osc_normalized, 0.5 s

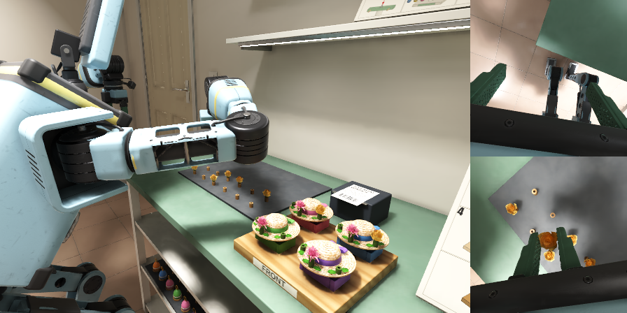R 551 -141 150, 21 29 -93, 81 -58 1, 23. L 366 215 205, 0 0 -100, 0 -100 0, 110. Base. Camera -104 -849 407, 69 65 -31, 68 -73 0

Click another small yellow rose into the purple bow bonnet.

[-0.293, -0.687, 0.012, 0.000, 0.000, 0.000, 0.98, 0.000, 0.000, 0.000, 0.000, 0.000, 0.000, -1.00, 0.000, 0.000, 0.000]
